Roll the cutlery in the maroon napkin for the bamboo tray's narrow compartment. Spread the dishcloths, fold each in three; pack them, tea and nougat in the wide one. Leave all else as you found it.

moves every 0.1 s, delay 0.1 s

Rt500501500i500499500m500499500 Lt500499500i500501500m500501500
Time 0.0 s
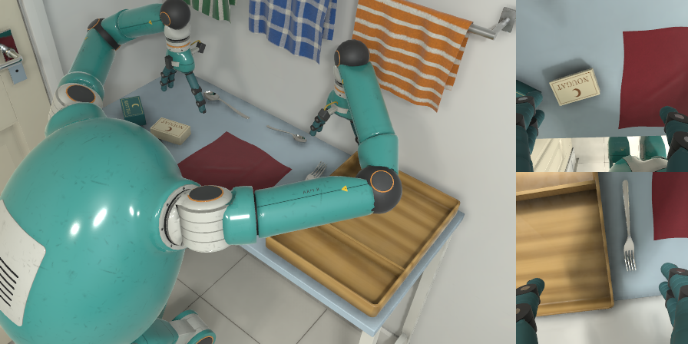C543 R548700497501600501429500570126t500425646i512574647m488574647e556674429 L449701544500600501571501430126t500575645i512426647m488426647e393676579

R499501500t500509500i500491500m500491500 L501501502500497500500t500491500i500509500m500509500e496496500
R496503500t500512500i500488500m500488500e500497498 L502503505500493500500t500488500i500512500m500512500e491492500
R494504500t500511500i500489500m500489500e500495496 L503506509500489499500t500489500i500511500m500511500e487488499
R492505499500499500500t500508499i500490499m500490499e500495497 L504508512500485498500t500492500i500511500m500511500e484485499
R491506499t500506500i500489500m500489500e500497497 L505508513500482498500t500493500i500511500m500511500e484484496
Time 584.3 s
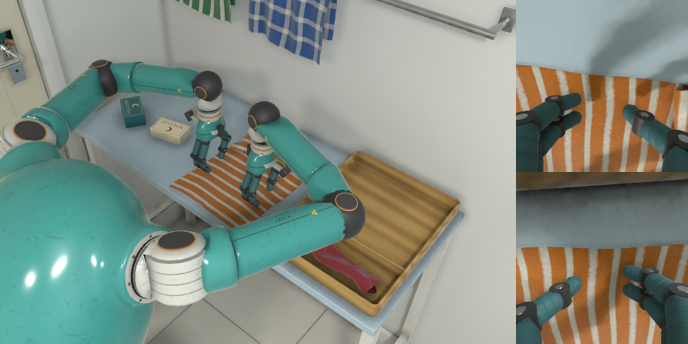C543 R501733486499600500435499424046t500468646i512531647m488531647e539685421 L468733515500600500564500577046t500532646i512469647m488469647e399686540

hold
hold
R500502501 L500503501500499499500
R500505501500500499500 L499506501
R500506500 L499506501
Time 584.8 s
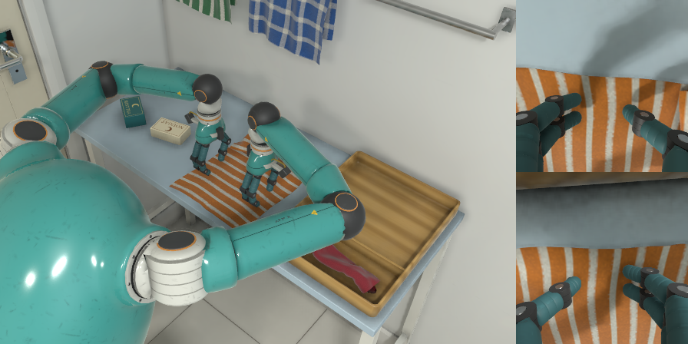C543 R501734486500600500435499424046t500468646i512531647m488531647e539685421 L468735515500600500565500576046t500532646i512469647m488469647e399687540

R500505500 L500504500
R500504500 L500503500
L500503500
R500501500
hold
hold
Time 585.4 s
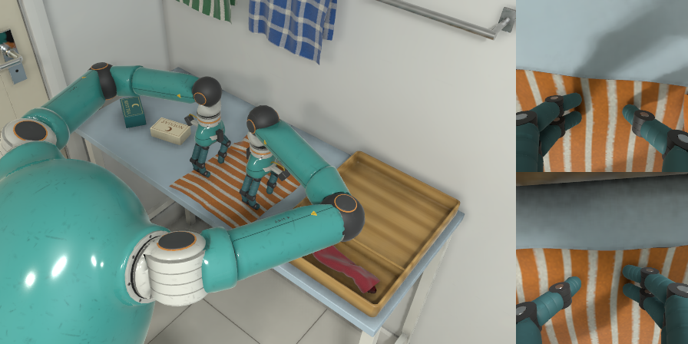C543 R501736486500600500435500424046t500468646i512531647m488531647e539686422 L468736515500600500565500576046t500532646i512469647m488469647e399688540

Rt500504500i500496500m500496500 Lt500496500i500504500m500505500
R500501500t500505500i500495500m500495500 Lt500495500i500505500
R500502500t500505500i500495500m500495500 Lt500495500i500505500m500506500
R500503500t500505500i500495500m500495500 Lt500495500i500505500m500506500
Rt500505500i500495500m500495500 Lt500495500i500505500m500506500
R500504500t500505500i500495500m500495500 L501503500t500495500i500505500m500506500
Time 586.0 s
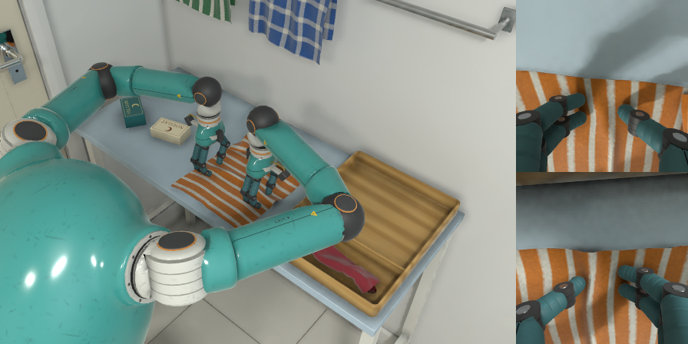C543 R501736486500600500435500424035t500473646i512525647m488526647e539686422 L468736515500600500565500576034t500526646i512474647m488476647e399688540

Rt500505500i500495500m500495500 Lt500495500i500505500m500506500
Rt500505500i500495500m500495500 L500503501t500495500i500505500m500506500
Rt500505500i500495500m500495500 Lt500495500i500505500m500505500
R500503499t500505500i500495500m500495500 L500504501t500495500i500504500m500505500
Rt500505500i500495500m500495500 Lt500495500i500504500m500505500
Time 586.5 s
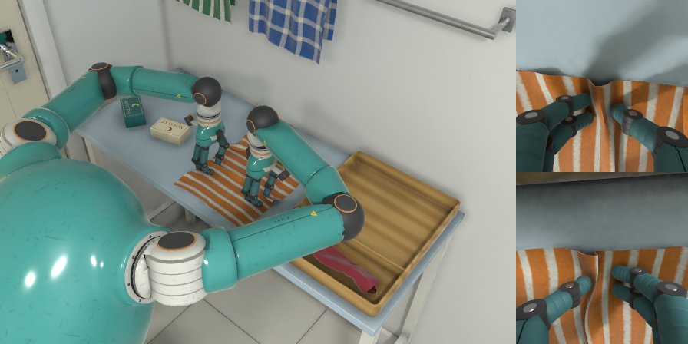C543 R501736486500600500435500424022t500480645i512518647m488519646e539686422 L468736515500600500565500576019t500519645i512481646m488484647e399688540

Rt500505500i500495500m500495500 L500503500t500495500i500504500m500505500
R500504500t500505500i500495500m500495500 Lt500495500i500504500m500505500
Rt500505500i500495500m500495500 Lt500495500i500504500m500505500
Rt500504500i500495500m500495500 Lt500495500i500504500m500505500
Rt500504500i500495500m500495500 Lt500495500i500504500m500505500
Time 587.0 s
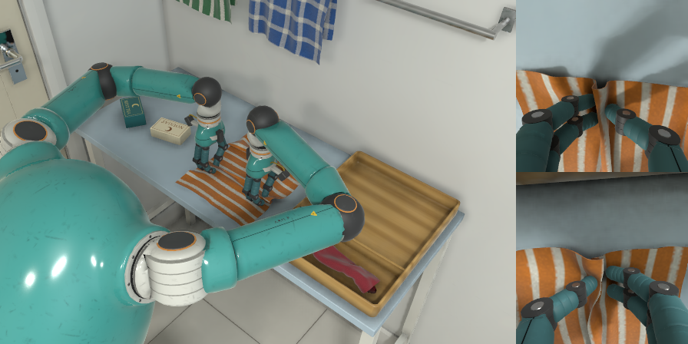C543 R501736486500600500435500424008t500487645i512512647m488512647e539686422 L468736515501600500565500576006t500511645i512486646m488490647e399688540

Rt500504500i500495500m500495500 L500504501t500496500i500504500m500505500
R501503499t500504500i500495500m500495500 Lt500495500i500504500m500505500
Rt500504500i500495500m500495500 Lt500500499i500504500m500506500
R501504500t500505500i500495500m500495500 L499504500t500501500i500504501m500506500
Rt500501500i500494500m500494500 Li500505500m500501499
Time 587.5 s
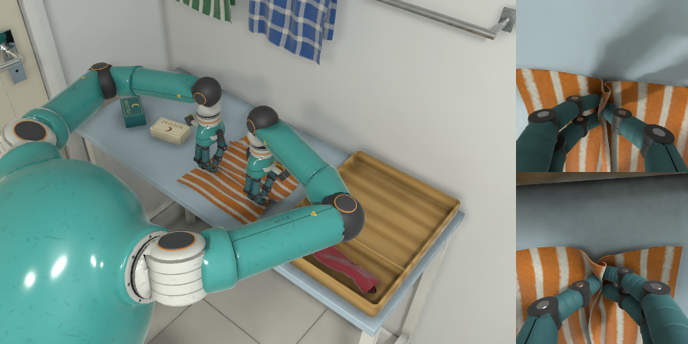C543 R501736486500600500435500424000t500490646i512507647m488507647e539686421 L468736514501600500565500576000t500509646i512490647m488495647e399688540

Rt500502499i500498499m500498499 L500503501i500505500
R501504500t500507497i500495497m500494497 Li500506499
Rt500511496i500493497m500492497 Li500505500
Rt500511495i500491496m500491496 L500504501t500497499i500501500m500502500
Lt500494497i500503498m500504498
L500503501t500490496i500505497m500507497
L500503501t500490496i500506497m500507497
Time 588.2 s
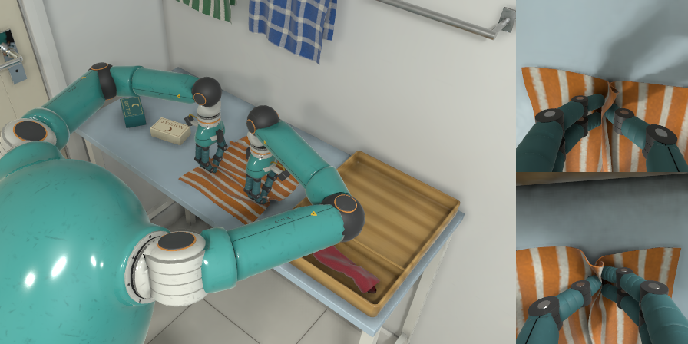C543 R501736486500600500435500424000t500490646i512506647m488506647e539686422 L468736514500600500565500576000t500510646i512495647m488495647e399688540

Rt500511496 L500503501
hold
hold
L500504501
hold
hold
L500503501
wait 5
L500504501
hold
hold
hold
R501498500t500515493i500488495m500488495 L500497501t500487494i500509496m500510496
R501491500t500517492i500486494m500486494 L500490501t500485492i500511495m500512494
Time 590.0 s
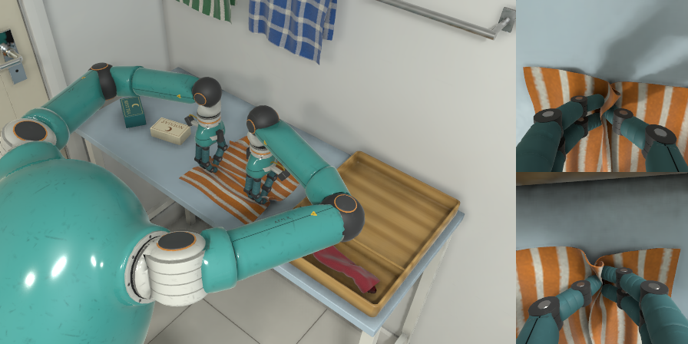C543 R501736486500600500435500424000t500491646i512506647m488506647e539686422 L468736515501600500565500576000t500509646i512494646m488495646e399688540

R501481501 L500481500501500500500i500511495
R501475501502500498500t500516492 L499475499502501499500t500485493
R501473501503500497500 L500473500503501498500
R501474501504500496500 L500473501504500497500e498478501
R501474501505500496500e501478498 L500473501505500496500e497472500
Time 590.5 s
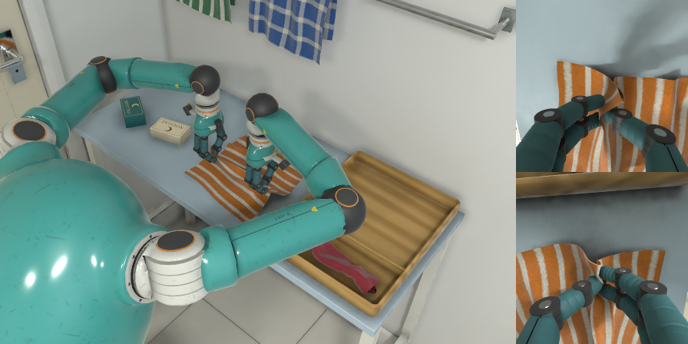C543 R501725487502600502435503424000t500492646i512504647m488505647e539681422 L468726515502600503565497576000t500508645i512495646m488496646e400683540

R500473501505500496500e501473497 L501473501505500496500e496476500
R500474501504500496500e500476497 L501474501504500496500
R501474501504499496500 L501474501504500496500
R502474502504500496500 L502474502505500496500e499479498
R502473502505500496500e499492500 L502473502505500496500e497474497
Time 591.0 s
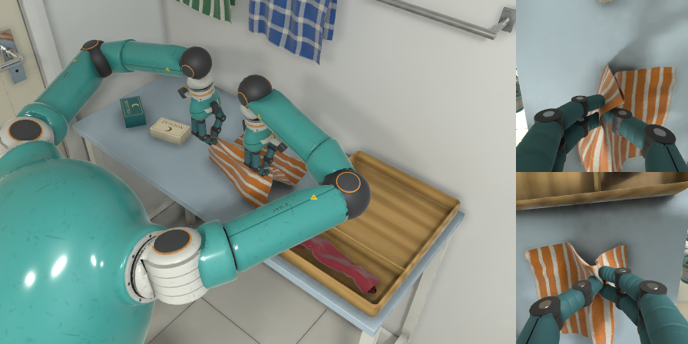C543 R502711487510599511436515425000t500492646i512504647m488505647e539669421 L469711515510599511564485575000t500508645i512495646m488496646e398671540

R502474502505500497500e497477496 L501473502504500496500e497478497
R501474502504500497500e497471495 L501474502504500497500e500484496
R502473502504500496500 L502473502505500497500e500485497
R502474502504500496500 L502474502505500496500e497480496
R502474502504500496500e496481497 L502474502504500496500e494477495
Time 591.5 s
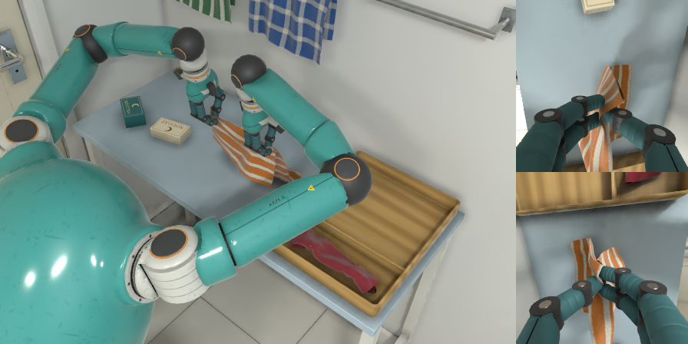C543 R503696489517597520437526426000t500492646i512504647m488504647e538658419 L470696517517596520563474573000t500508645i512495646m488496646e397660539

R501474502505500496500e495477494 L501474501504500496500e496480495
R501474502504500497500e495480495 L501474501504500496500
R501474502504500497500 L501474502504500497500
R501476501504500497500 L501476502504500497500e497482494
R501479501503500497500e495485496 L501479501504500497500e495480494
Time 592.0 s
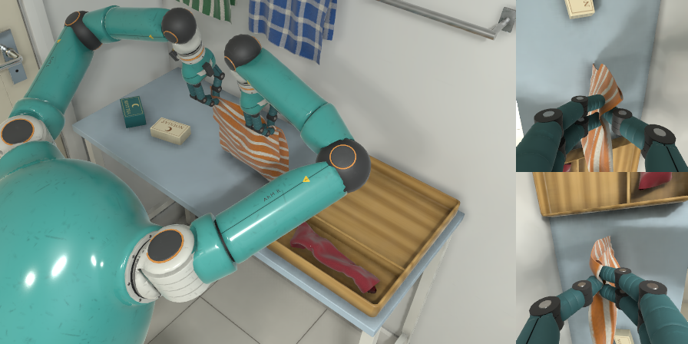C543 R504681490524593527439536429000t500492646i512504647m488504647e535648417 L471682518524593528561464571000t500508645i512495646m488496646e395650536

R500483501502500497500e495485495 L500483500503500498500e497485495
R500489501502500498500e497490496 L500488500502500498500
R501495500e498494497
L501498500
R500499500
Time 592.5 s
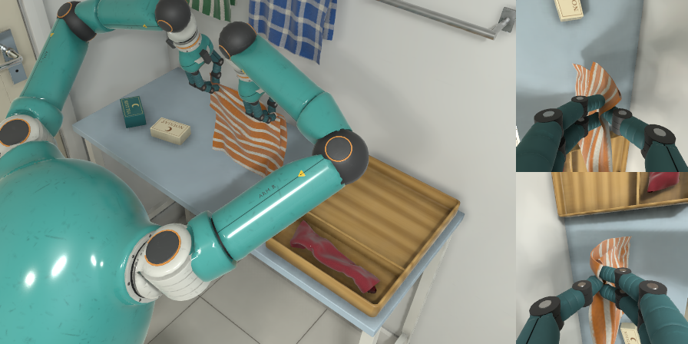C543 R504673490527591531441542431000t500492646i512504647m488504647e533642415 L471674518527591532559458569000t500508645i512495646m488496646e394643534

hold
hold
hold
hold
hold
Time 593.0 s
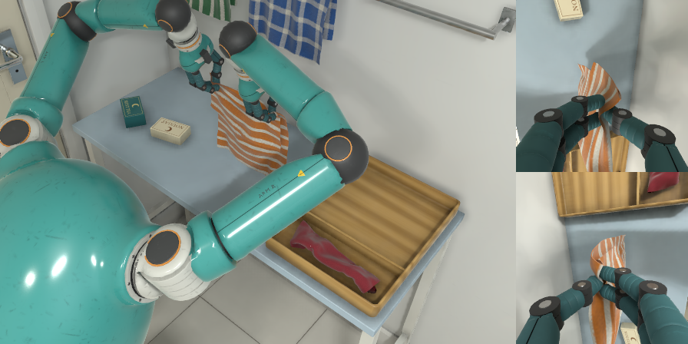C543 R504673490527591531441542431000t500492646i512504647m488504647e533642415 L472673518527591532559458569000t500508645i512495646m488496646e394643534

hold
hold
hold
hold
hold
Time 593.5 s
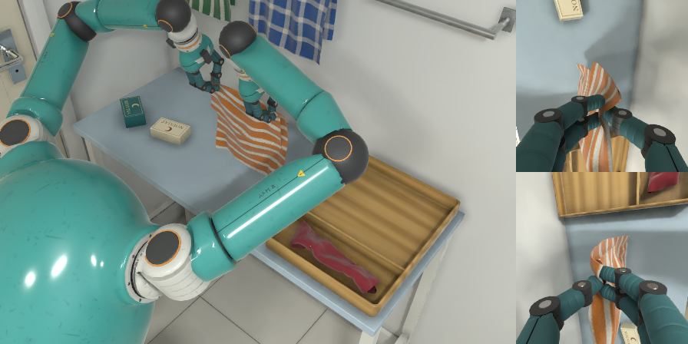C543 R504673490527591531441542431000t500492646i512504647m488504647e533642415 L472673518527591532559458569000t500508645i512495646m488496646e394643534

hold
hold
hold
hold
hold
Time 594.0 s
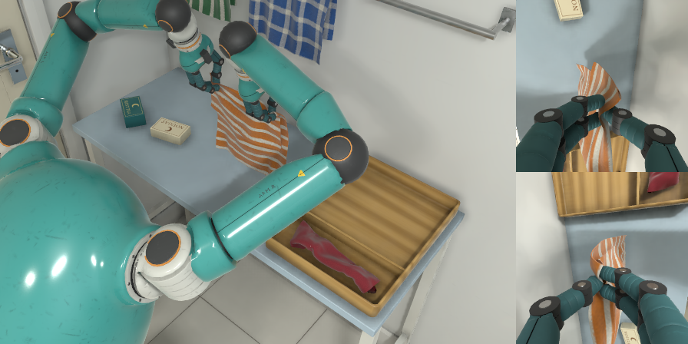C543 R504673490527591531441542431000t500492646i512504647m488504647e533642415 L472673518527591532559458569000t500508645i512495646m488496646e394643534

hold
hold
hold
hold
hold
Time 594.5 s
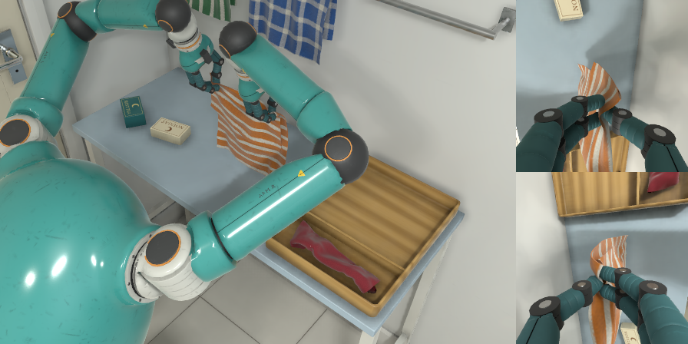C543 R504673490527591531441542431000t500492646i512504647m488504647e533642415 L472673518527591532559458569000t500508645i512495646m488496646e394643534

R501504502 L501504502
R503509504501500500500 L502509504
R505513506 L504513506
R507514508 L507514508
R508514510 L508514510
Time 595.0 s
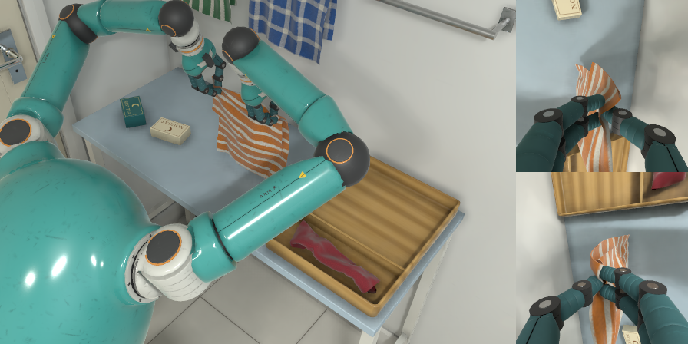C543 R506677492527591532441542431000t500492646i512504647m488504647e534644416 L473678520527591532559458569000t500508645i512495646m488496646e394645535

R509513511 L508514510
R509513511 L509514511
R510513511 L510513511
R510513511 L510512512
R509513511 L510512511
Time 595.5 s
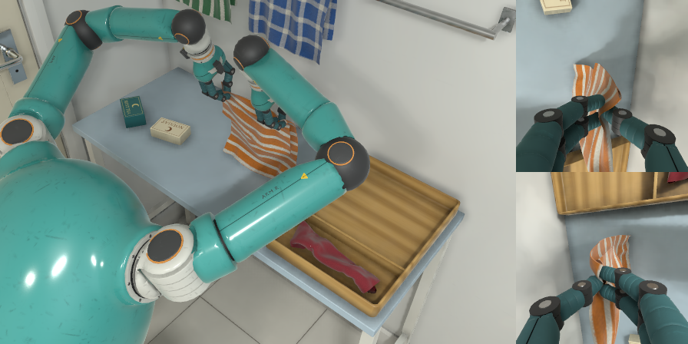C543 R511685498527591532441542431000t500492646i512504647m488504647e535648418 L478685526527591532559458569000t500508645i512495646m488496646e396650536

R509513510 L509513511
R509513510 L509514511
R510513511 L509513511
R509513511 L509513511
R509513510 L509513510
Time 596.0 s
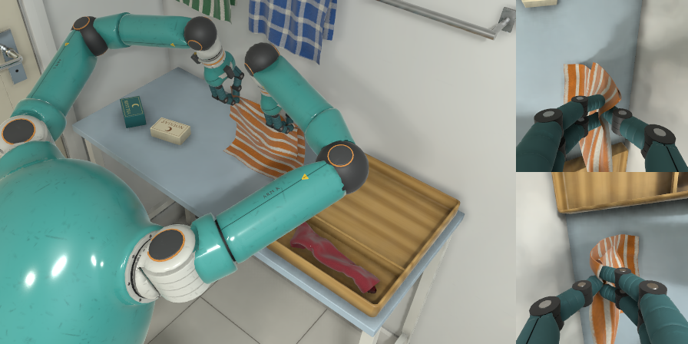C543 R516692504527591532441542431000t500492646i512504647m488504647e536653420 L483692532527591532559458569000t500508645i512495646m488496646e398654537

R509513510 L509513510
R509513511 L509514510
R509513511 L509513511
R509513510 L508513511
R509513510 L509513511
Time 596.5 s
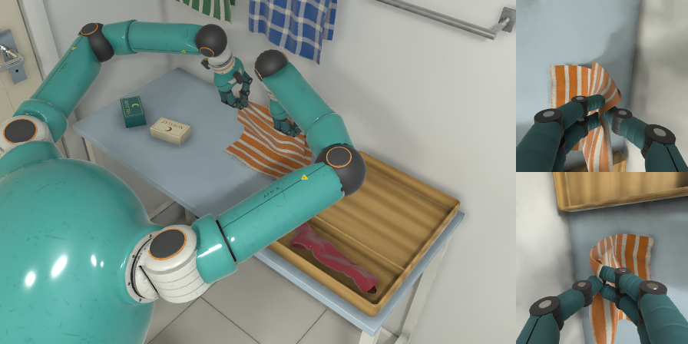C543 R521699510527591532441542431000t500492646i512504647m488504647e535657423 L488700538527591532559458569000t500508645i512495646m488496646e401659537

R509514510 L509513511
R509513510 L509513510
R508512510 L508512510
R507511509 L507511509
R506508506 L506508506
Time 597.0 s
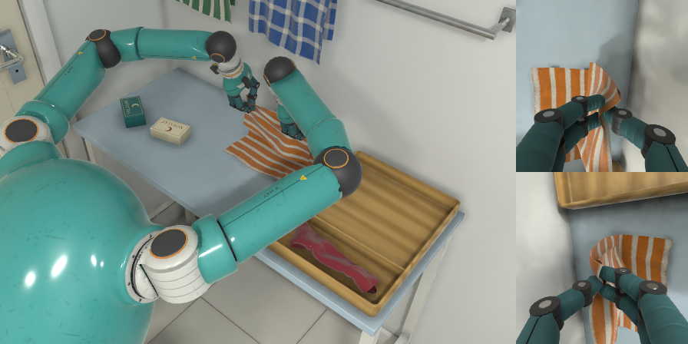C543 R526706516527591532441542431000t500492646i512504647m488504647e535661426 L493707544527591532559458569000t500508645i512495646m488496646e404663537

R504506504 L504506505
R502503502
hold
hold
hold
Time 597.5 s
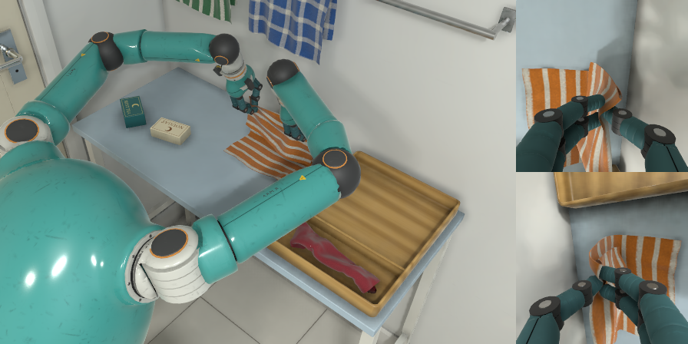C543 R527708518527591532441542431000t500492646i512504647m488504647e535663427 L495709545527591532559458569000t500508645i512495646m488496646e405664537

hold
hold
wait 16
R500503500e500498499 L500504500
R501507500 L500508500
R501511499 L500510500
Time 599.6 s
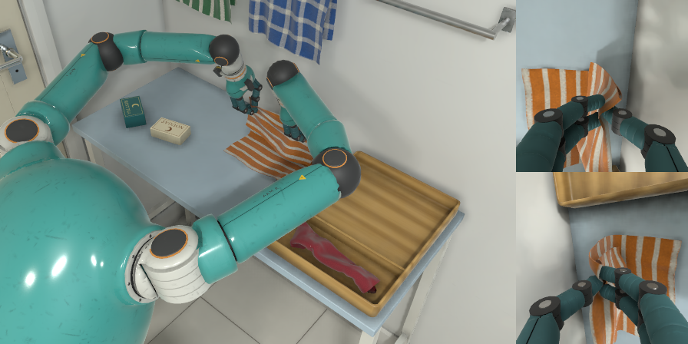C543 R527709518527591532441542431000t500492646i512504647m488504647e535663427 L495710545527591532559458569000t500508645i512495646m488496646e405665537

R500513498 L500511499500500499500e499502501
R498512497501500499500 L498512497501500499500
R496510495502500499500 L495511495501500499500
R494510492502501499500 L493510493501500499500
R493510491501501498500 L492510491502500499500
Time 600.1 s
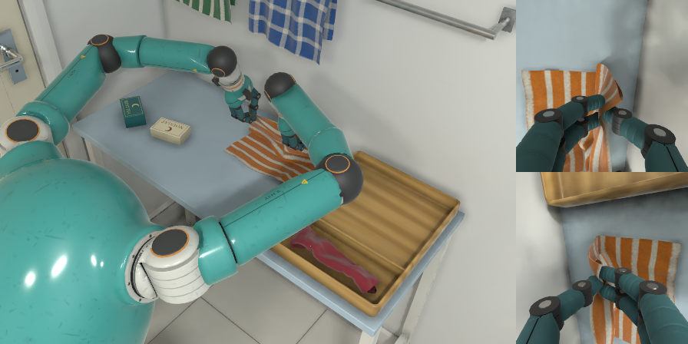C543 R526715516528590534442544432000t500492646i512504647m488504647e536665426 L493716544529590533558456568000t500508645i512495646m488496646e404667538

R493509492501500498500 L493509491502500499500
R493509492502499499500 L493509492501500498500
R493510491502500499500 L493509492501500498500
R493510491502500498500 L493509491502500498500
R493509492502500498500 L493509492502500498500
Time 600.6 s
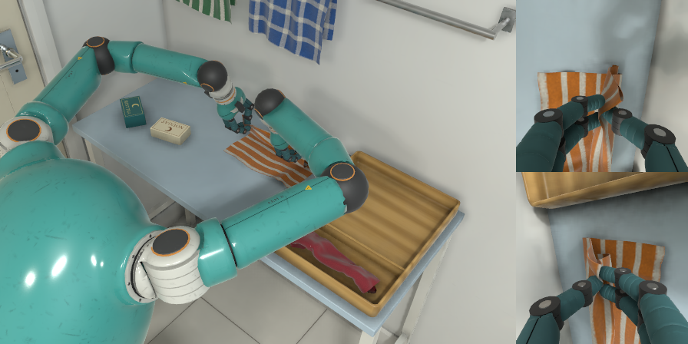C543 R522721511531588537443548434000t500492646i512504647m488504647e538667422 L489721539531588536557452567000t500508645i512495646m488496646e400669540

R493508492502500498500 L493509492502500498500
R493509492502500498500 L493509492502500499500
R493509491502500498500 L493509491502500499500
R493509491502500498500 L493509492502500498500
R493509492502500498500 L492509492502500498500
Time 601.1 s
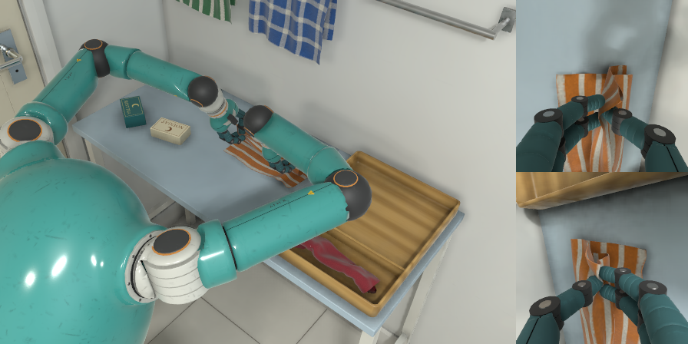C543 R518726507534585541445553436000t500492646i512504647m488504647e540670420 L486726534534585540555447565000t500508645i512495646m488496646e397671541

R493509492e501501498 L492509492502500499500
R493508492501500499500 L493508492502500499500
R493507492502500498500 L494507492
R494508493 L494507493501499499500e500501500
R496505495501500499500 L495505495
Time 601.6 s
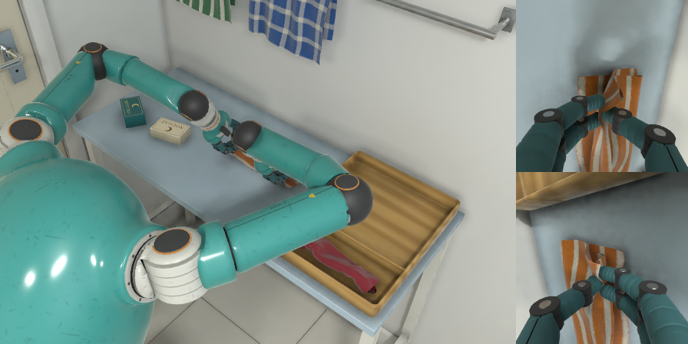C543 R515730502537582543447557437000t500492646i512504647m488504647e540671419 L482731530536583542554444563000t500508645i512495646m488496646e396674541

R497503496 L497504496501500499500
R498502498 L498502498
hold
hold
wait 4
R499500498 L499501498
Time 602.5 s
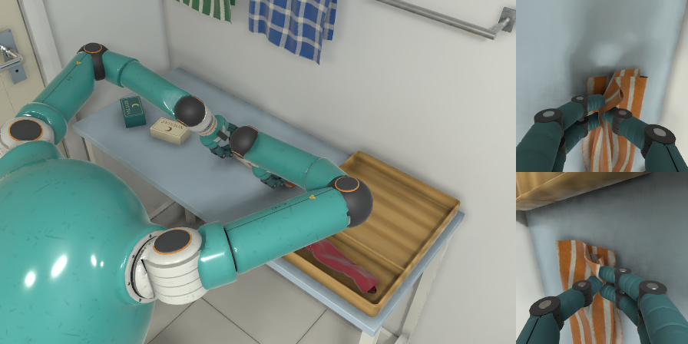C543 R513731501537582544447558438000t500492646i512504647m488504647e540673419 L481732529537582544553443562000t500508645i512495646m488496646e395674541

R497501496 L497501497
R496501495 L496501496
R496501495 L496501496
R497501495 L497502496
R497501496 L497501496
